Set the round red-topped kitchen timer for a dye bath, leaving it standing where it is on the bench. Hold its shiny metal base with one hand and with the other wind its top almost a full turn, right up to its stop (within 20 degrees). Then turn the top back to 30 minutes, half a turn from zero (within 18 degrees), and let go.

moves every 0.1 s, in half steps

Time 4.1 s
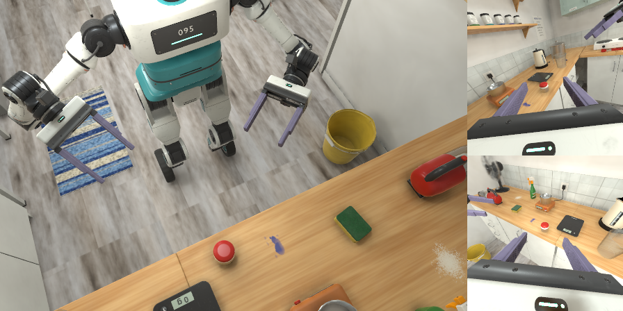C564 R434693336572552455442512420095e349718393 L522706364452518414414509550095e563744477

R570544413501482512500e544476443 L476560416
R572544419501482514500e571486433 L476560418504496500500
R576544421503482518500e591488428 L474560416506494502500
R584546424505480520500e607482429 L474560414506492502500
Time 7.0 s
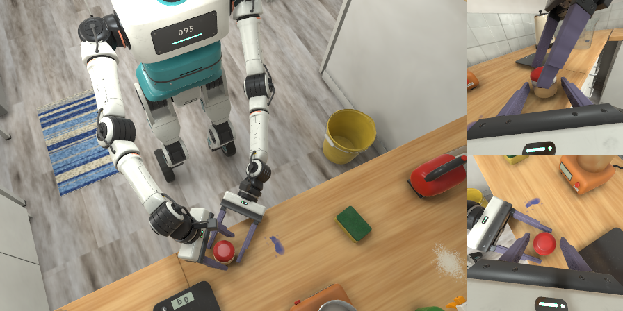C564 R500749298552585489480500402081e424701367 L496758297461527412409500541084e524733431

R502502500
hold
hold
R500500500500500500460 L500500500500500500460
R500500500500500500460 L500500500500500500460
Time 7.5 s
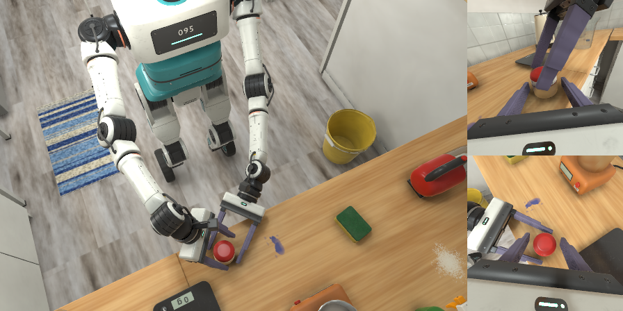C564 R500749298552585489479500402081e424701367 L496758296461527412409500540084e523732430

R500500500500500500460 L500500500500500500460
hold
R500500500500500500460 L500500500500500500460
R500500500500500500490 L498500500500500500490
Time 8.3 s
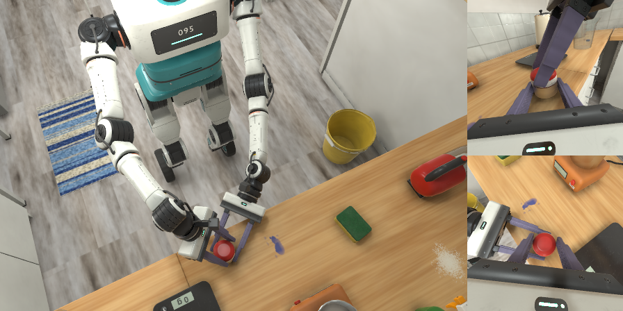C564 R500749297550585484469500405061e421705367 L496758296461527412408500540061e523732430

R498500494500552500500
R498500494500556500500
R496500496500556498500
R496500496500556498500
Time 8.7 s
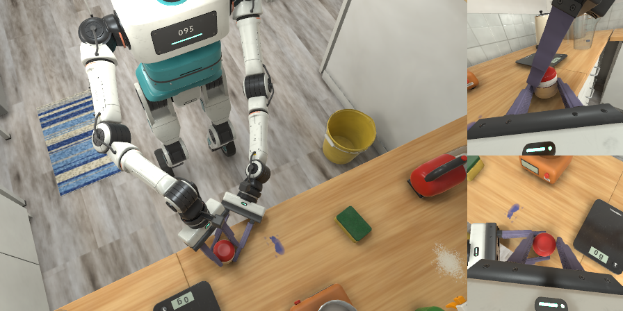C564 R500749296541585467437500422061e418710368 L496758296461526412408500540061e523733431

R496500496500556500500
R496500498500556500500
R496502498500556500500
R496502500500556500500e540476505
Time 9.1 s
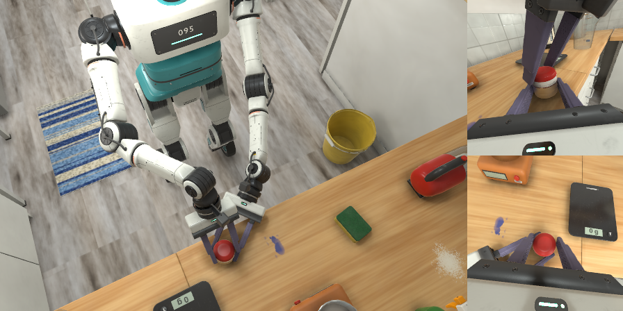C564 R498749295521585451408500461061e424710369 L496758296461527412408500540061e523732431

R496502500500556500500e544464505 L498500498
R496502500500556500500e553456510
R496502502500554500500
R498502502500546500500e564462525
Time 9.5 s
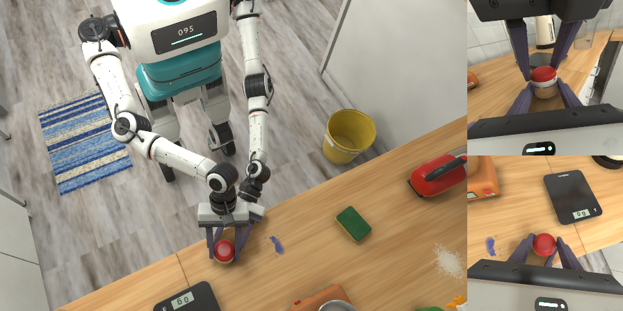C564 R497749295499585447400500503061e435701372 L496758296461527412408500540061e523732431

R498502502500536500500
R500502502502520500500
hold
hold
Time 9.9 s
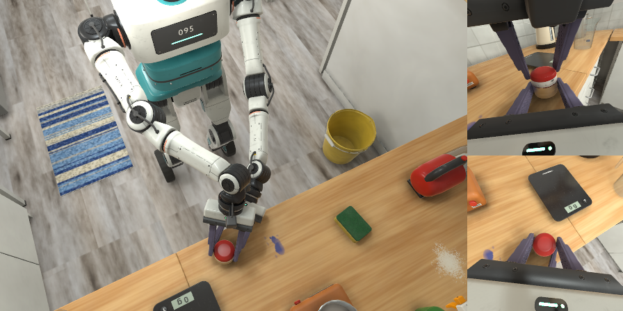C564 R496749295489585448402500520061e444696376 L496758296461527412408499540061e523732430

hold
R502502504500498500517
hold
hold
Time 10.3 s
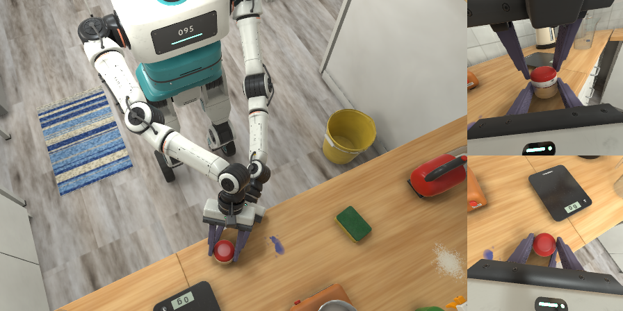C564 R496749295489584447402500520061e443697375 L496758296461527412408500540061e523732431

R504502502502500500500
hold
hold
R500502500500490500500
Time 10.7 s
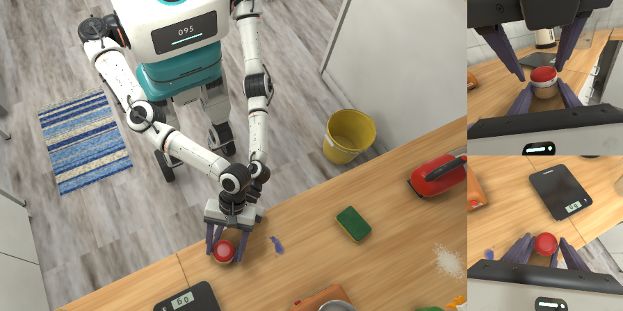C564 R497749295489585448402500520078e444696376 L496758296461527412409500540061e523732430

R502500500500474500500
R502500500502458500500
R504500500502444500500
R506502500500438498500
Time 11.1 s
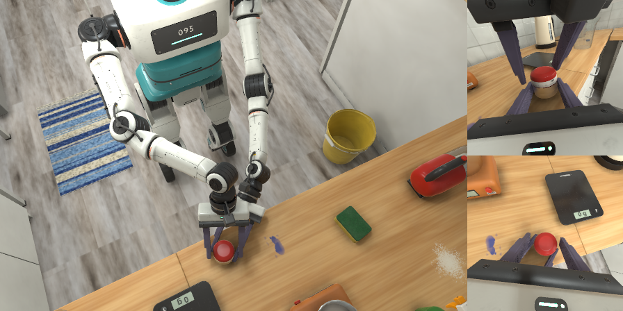C564 R498749295505585447401499490078e430701369 L496758296461527412409500540061e523732430

R506502502500436498500
R506500502502434500500
R508500503502434500500
R508498503500434500500
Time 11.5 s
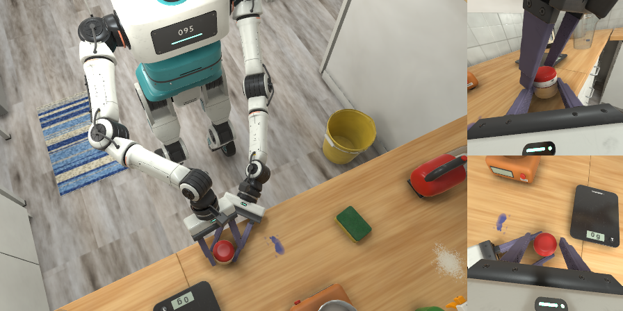C564 R499749296530585457418500443078e417704366 L496758296461527412409500540061e523732430

R504500504500434500500
R504500504500434500500
R504500506500434500500
R504498506500440500500
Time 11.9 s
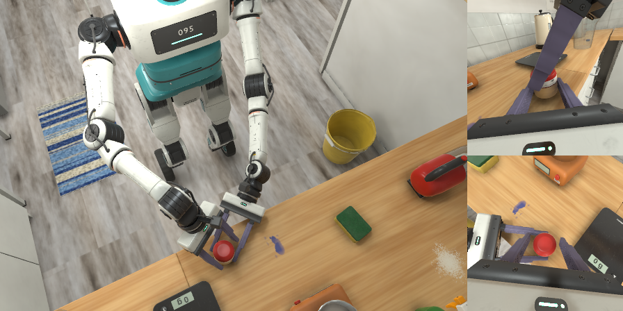C564 R500749297547585476456500410078e416703366 L496758296461527412408500540061e523732430

R502500504500452500500
R502500504500468500500
R502500502500486500500
hold
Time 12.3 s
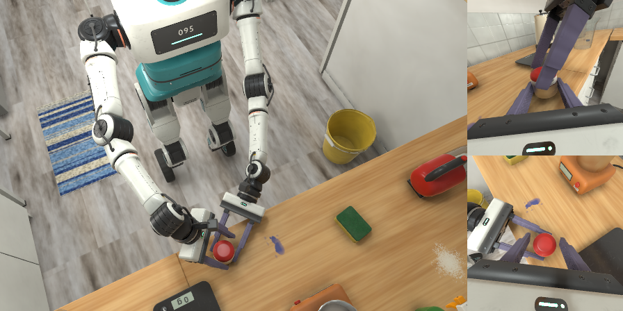C564 R500749298552585489479501402078e423699367 L496758296461527412409500540061e523732430

hold
hold
R498500500498500500460
R498500500498500500460
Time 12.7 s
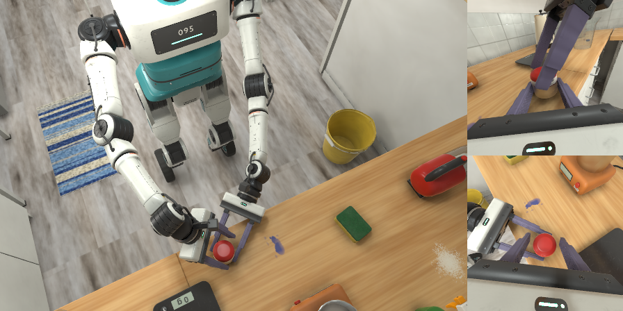C564 R500749298552585489479500402078e422699366 L496758296461527412409500540061e523732430

R500500500500500500460
hold
R502500500500500500460
R500500500500500500490
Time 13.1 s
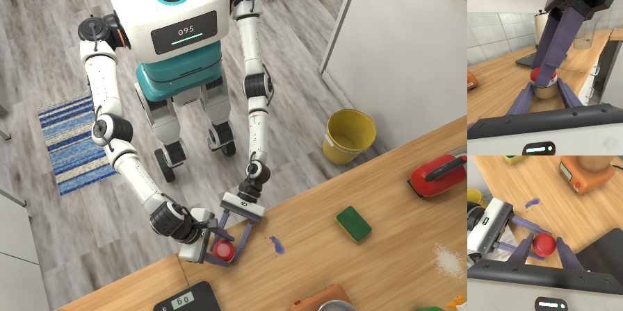C564 R500749298552585489479500402061e422699366 L496758296461527412409500540061e523732430

R500500500500508500490
R500500498500522500490
R498500496500536500500
R498500496500546500500
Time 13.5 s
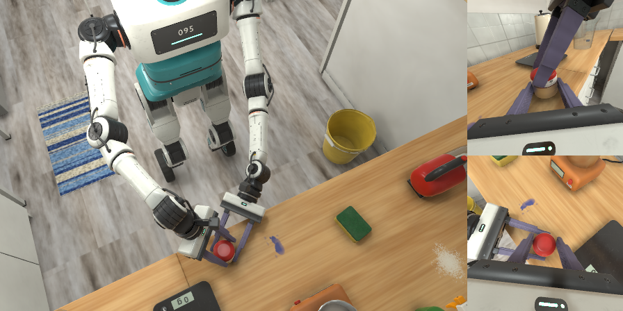C564 R500749297549585481464500407061e417702366 L496758296461527412408500540061e523732430

R496500496500554500500
R496500496500556500500
R496500496502556498500
R496500496502556498500
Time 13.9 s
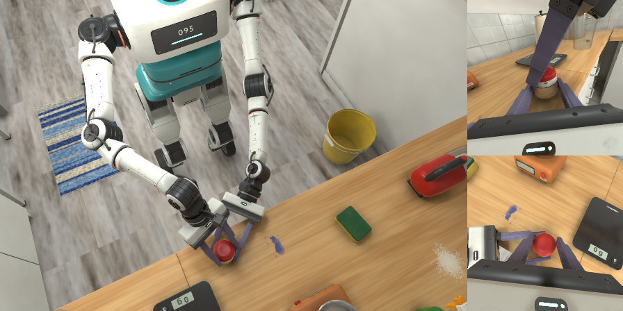C564 R499749296539585464433499426061e414703366 L496758296461526412408500540061e523732431

R496500498500556500500
R496500500500556500500
R496500500500556500500
R496500500502556500500
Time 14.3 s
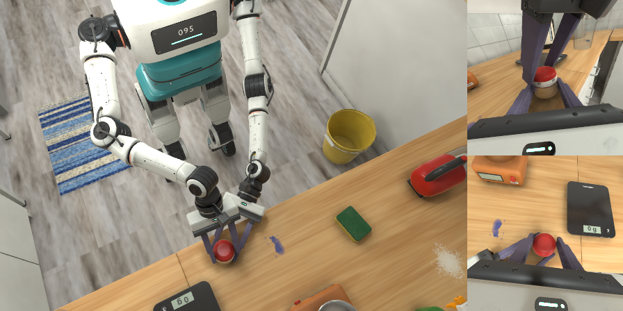C564 R498749295518585450406499466061e422702367 L496758296461526412408500540061e523732431

R496500502502556500500
R496502502500556498500
R498502502500552498500
R500502502500542500500
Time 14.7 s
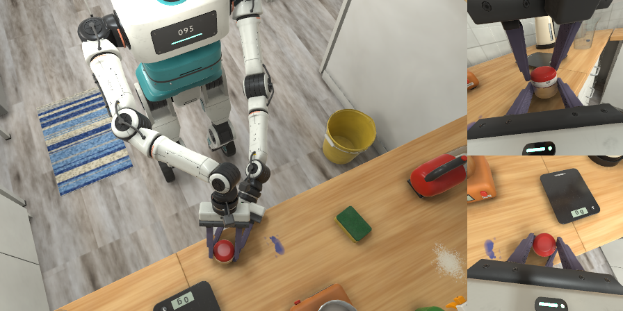C564 R497749295496585447400500507061e437698372 L496758296461527412408500540060e523732431

R500502504500528500500 L498500500502502500500
hold
hold
R502502502502500498500
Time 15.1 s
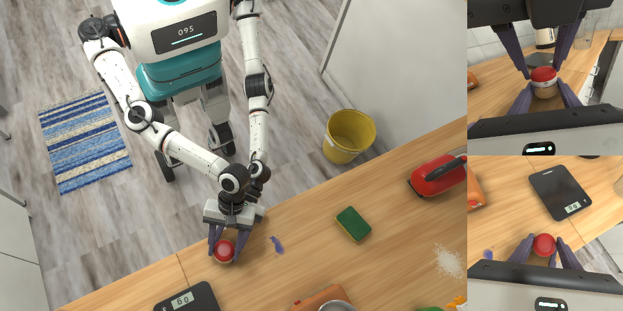C564 R496749295489584447402500519061e443696375 L496758296461527412409500541060e523732431

L498500498
R504502502
hold
hold
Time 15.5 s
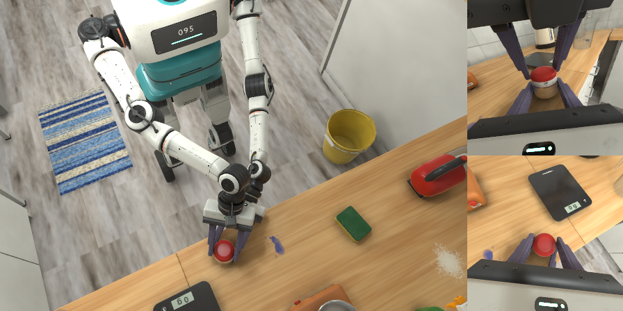C564 R496749295489585448402500520061e443696375 L496758296461527412409500541060e523732430

R504502502500500498517
hold
hold
hold
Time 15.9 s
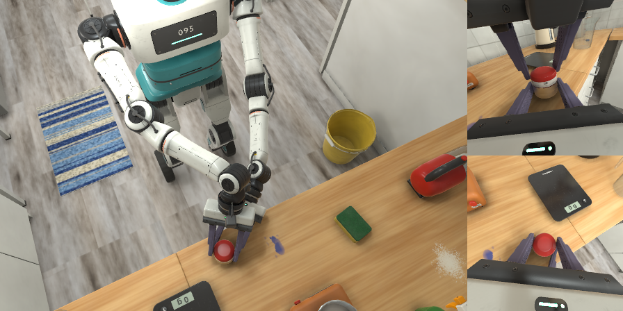C564 R496749295489584447402500520069e443696375 L496758296461527412409500541060e523732430

hold
R498500500502500500500
R500500500502490500500
R504500500500474500500
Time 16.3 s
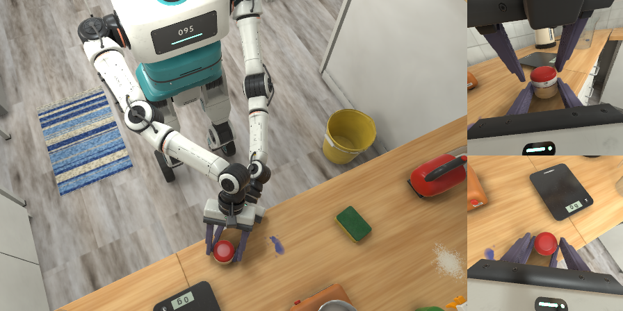C564 R497749295491585448401500517078e442696374 L496758296461527412409500541060e523732430

R502502498500458500500
R504500498500444500500
R506500500500436500500
R506500502500436500500e431520481
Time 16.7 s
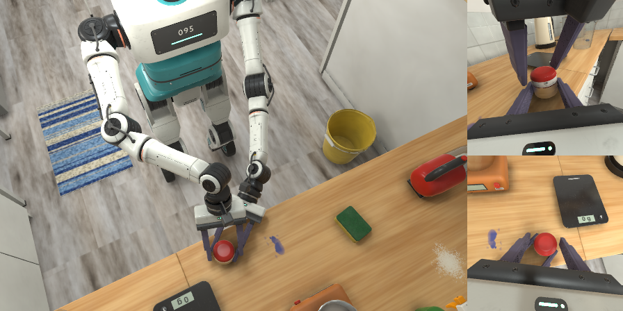C564 R498749295512585448403499477078e425701368 L496758296461527412409500541060e523732430

R508500503502436500500
R508500503502434500500
R506500504500434498500
R504500504500434498500
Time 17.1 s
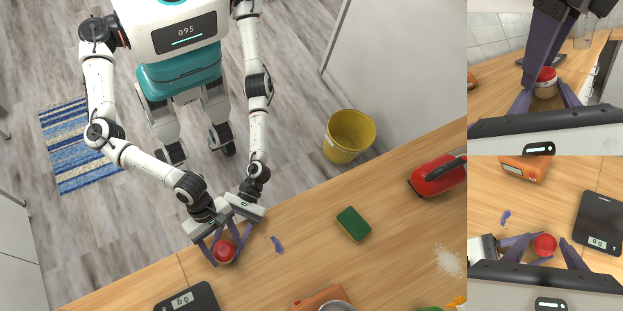C564 R499749296535585460426500433078e415703366 L496758296461527412409500541060e523732430

R504500504500434500500
R504500504500434500500
R504500506500440500500
R502500506500452500500
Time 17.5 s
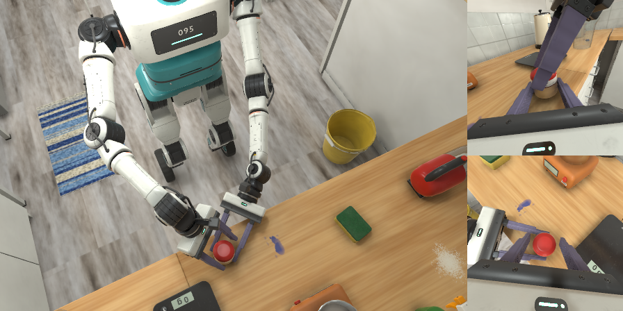C564 R500749297549585479460500408078e417701366 L496758296461527412409500541060e523732430

R502500504498468502500
R500500502498484502500
hold
hold
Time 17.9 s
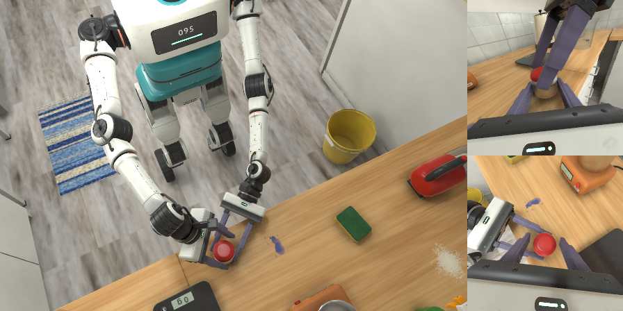C564 R500749298552585489480500402078e422698366 L496758296461527412409500541060e523732430

R502500500500502500500
hold
hold
R498500498500500500460
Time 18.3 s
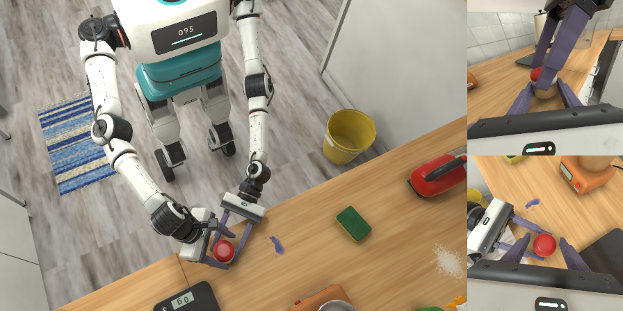C564 R500749298552585489479500402078e422698366 L496758296461527412409500541060e523732430

R498500500500500500460
R500500500500500500460
hold
hold
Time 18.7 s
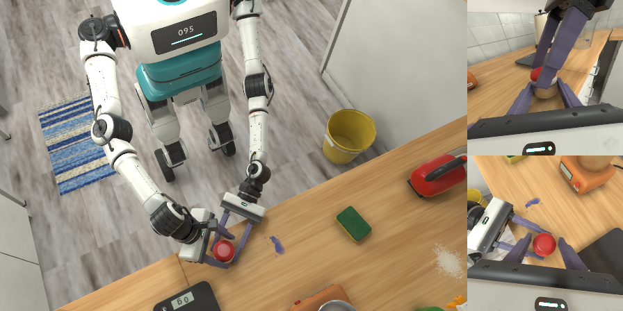C564 R500749298552585489479500402062e422698366 L496758296461527412409500541061e523732430

R502500500500500500460
R502500500500500500490
R502500500500500500490
R500500500500508500490
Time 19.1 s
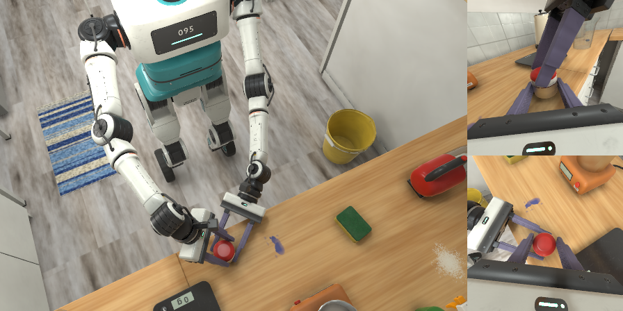C564 R500749298552585489479500402061e422698366 L496758296461527412409500541060e523732430

R500500498500522500500
R498500498500536500500
R498500496500546498500
R498500496500554498500
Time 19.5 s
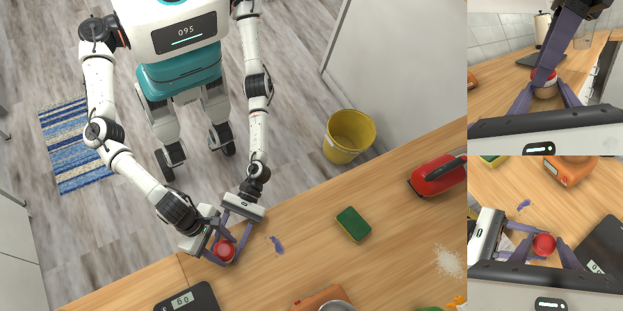C564 R500749297547585476455499411061e415702365 L496758296461527412409500541061e523732430

R496500496500556500500e492512501
R496500496500556500500
R496500496500556498500
R496500498500556498500
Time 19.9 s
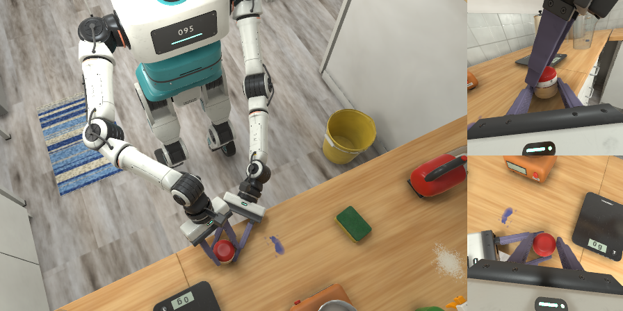C564 R499749296533585458422499438061e415703366 L496758296461527412409500541061e523732430

R496500498500556498500
R498500498502556498500
R496500500502556500500
R496500502500556500500
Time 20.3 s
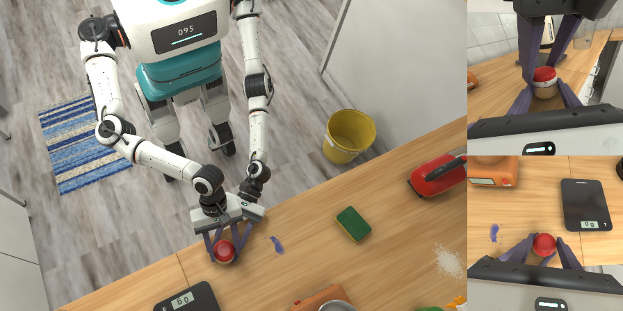C564 R498749295512585448403499476061e425701368 L496758296461527412409500541060e523732430

R496500502500556498500
R498500502500552498500
R500500502500542498500
R500500502500528498500
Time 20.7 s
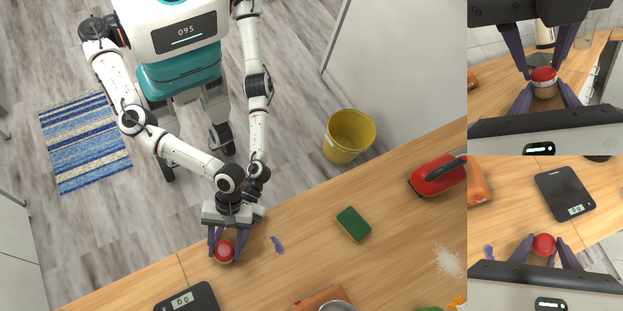C564 R496749295492585447401499514061e440697374 L496758296461527412409500541060e523732430

hold
hold
hold
R504500502500500498517
hold
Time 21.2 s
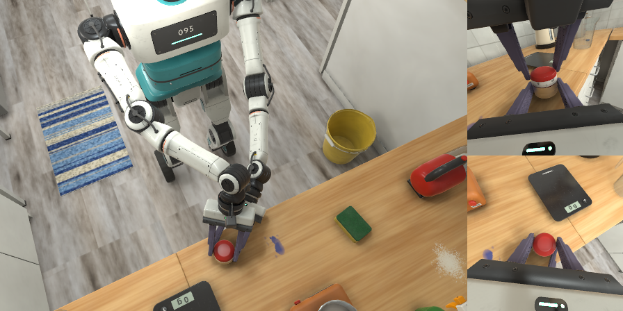C564 R496749295489585448402500520061e443696375 L496758296461527412409500541060e523732430

hold
hold
hold
hold
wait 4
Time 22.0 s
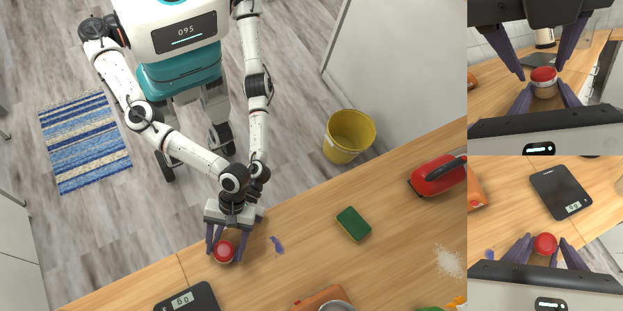C564 R497749295490585448402500519078e443696375 L496758296461527412409500541060e523731430

R500502500502490500500
R502502500502474500500
R502502500500458500500
R504500498500444500500
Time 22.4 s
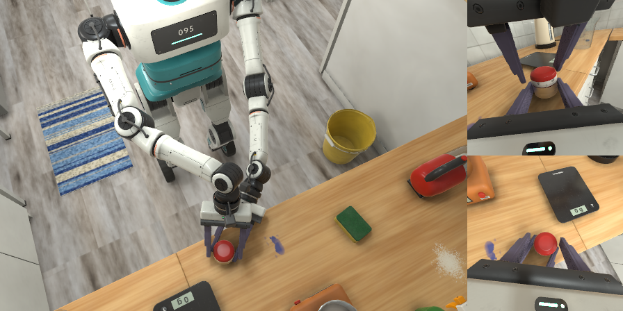C564 R497749295499585447400500501078e434699371 L496758296461527412409500541060e523732430

R506500500500438500500
R508500503500436500500
R508500503502434500500
R506500502502434500500
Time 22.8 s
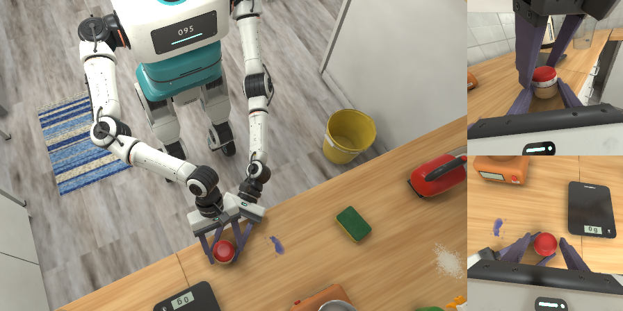C564 R499749296524585453411499454078e419702366 L496758296461527412409500541060e523732430

R506500502500434498500
R506500504500434498500
R504500504500436500500
R504500506500434500500
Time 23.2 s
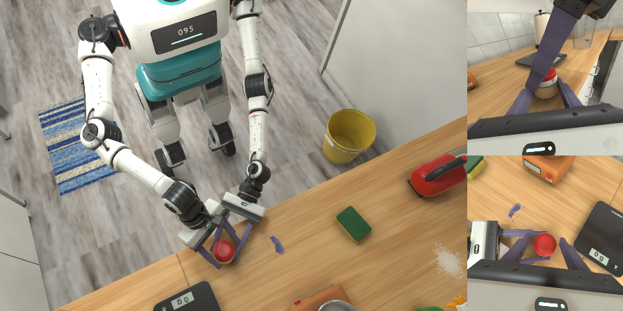C564 R500749297544585470444500417078e414702365 L496758296461527412409500541060e523732430

R504500506500440500500
R502500504500450500500
R502500502498466502500
hold
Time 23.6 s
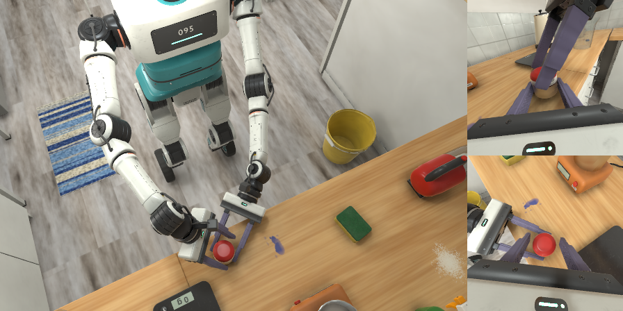C564 R500749298552585489479500402078e422698366 L496758296461527412409500541060e523732430

R500500500500498500500
hold
hold
R500500500500500500460
R500500500500500500460
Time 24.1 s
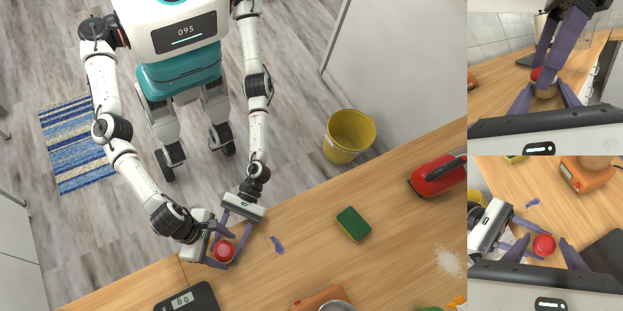C564 R500749298552585489480500402078e422698366 L496758296461527412409500541060e523732430

R500500500500500500460
hold
R500500500500500502460
R500500502500500500490
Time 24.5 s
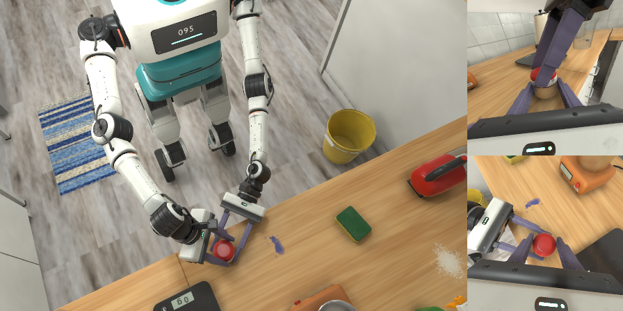C564 R500749298552585489480500402061e423698366 L496758296461527412409500541060e523732430

R500500500500508500490
R498500498500520500490
R498500496500532500500
R498500496500542500500
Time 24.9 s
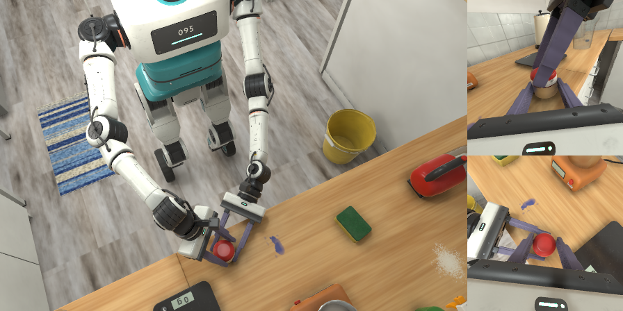C564 R500749297550585482466500406061e417700366 L496758296461527412409500541060e523732430

R498500496500548500500
R496500496500550500500e486514501
R496500496500550498500
R496500498500550498500
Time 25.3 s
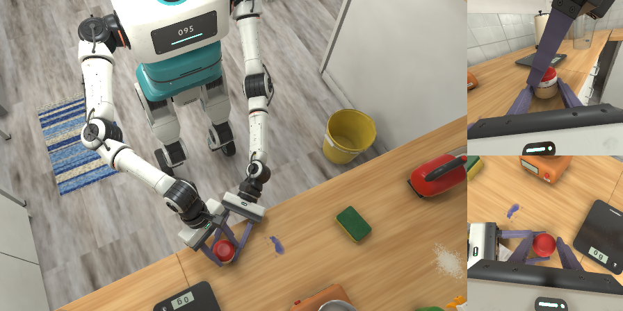C564 R499749296539585464433500425061e414703365 L496758296461527412409500541060e523732430

R496500498500550500500
R498500498500550500500
R498500498500550500500
R496500500500550498500
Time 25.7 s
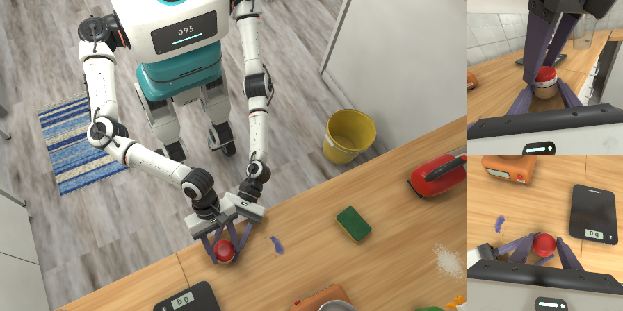C564 R499749295525585453412499452061e419702366 L496758296461527412409500541060e523732431

R496500500502550498500
R498500502502550500500
R498500502500546500500
R498500502500540498500
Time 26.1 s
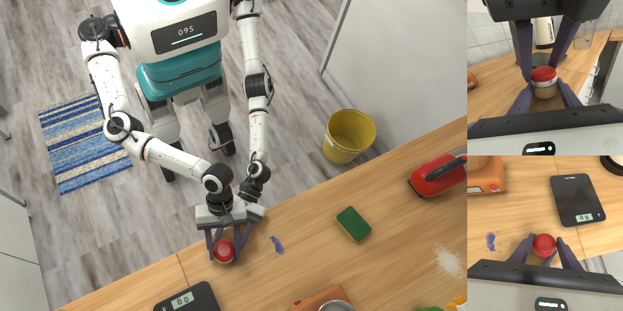C564 R497749295504585447400499492061e430699369 L496758296461527412409500541060e523732431

R498500502502534498500
R500500504502528498500
R502500504500522498500
R502500504500518498500
